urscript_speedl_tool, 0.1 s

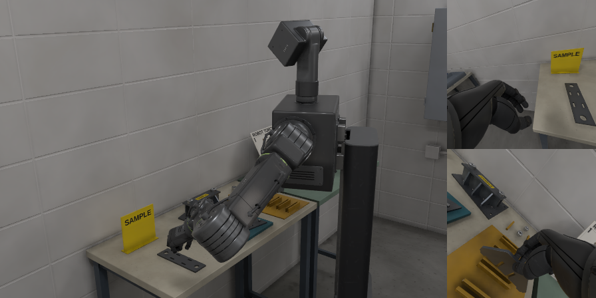R 218 756 1943, -4 100 3, -77 -5 64, 1, tips 13 30 104, 19 45 105, 5 43 106, -8 35 48, -18 35 43. L -145 680 1221, 5 89 44, 100 -1 -10, 14, tips 13 -26 104, 20 -52 105, 5 -52 105, -9 -33 56, -18 -33 50. Base. Camera 870, -1 29 96, 100 3 0

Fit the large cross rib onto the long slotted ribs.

speedl(in_tool([0.000, 0.000, 0.000, 0.00, 0.00, 0.00]), a=5) # right
rq_move(255) # right
set_thumb([0.000, 0.000, 0.000]) # right
set_index([0.000, 0.000, 0.000]) # right
set_middle([0.000, 0.000, 0.000]) # right
set_ring([0.000, 0.000, 0.000]) # right
set_little([0.000, 0.000, 0.000]) # right
speedl(in_tool([0.000, 0.000, 0.000, 0.00, 0.00, 0.00]), a=5) # left
rq_move(210) # left
set_thumb([0.000, 0.000, 0.000]) # left
set_index([0.000, 0.000, 0.000]) # left
set_middle([0.000, 0.000, 0.000]) # left
set_ring([0.000, 0.000, 0.000]) # left
set_little([0.000, 0.000, 0.000]) # left
set_base([0.000, 0.000, 0.00])
